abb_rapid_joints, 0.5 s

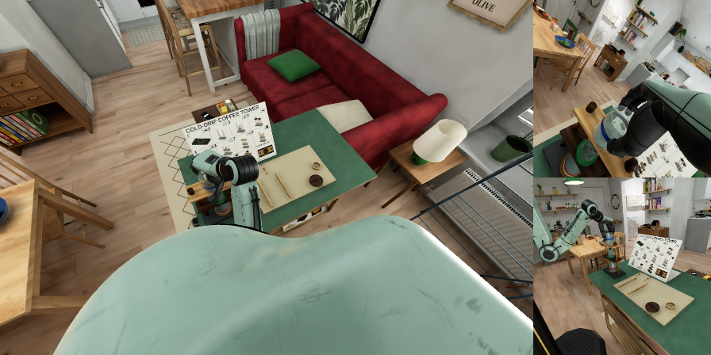R joints 31 0 135 34 -94 -30, 507 -96 318, 22 6 -97, 94 25 23, 66, tips 20 13 149, 31 97 150, 8 98 150, -13 52 67. Torso joints 839. Camera 84 -40 953, 40 -30 -86, -60 -80 0
MoveAbsJ [31.0,0.5,134.8,33.6,-94.3,-30.3], vmax, fine, tool0;
g_MoveTo 65.7;
Set_thumb [19.8,12.6,148.8];
Set_index [30.9,97.2,150.4];
Set_middle [7.8,97.5,149.9];
Set_ring [-13.3,51.7,67.0];
Set_torso [839.1];

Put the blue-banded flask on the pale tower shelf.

g_MoveTo 73.7;
Set_thumb [19.8,7.5,148.8];
Set_index [31.0,101.7,150.3];
Set_middle [7.8,102.0,150.0];
Set_ring [-13.3,51.2,67.4];
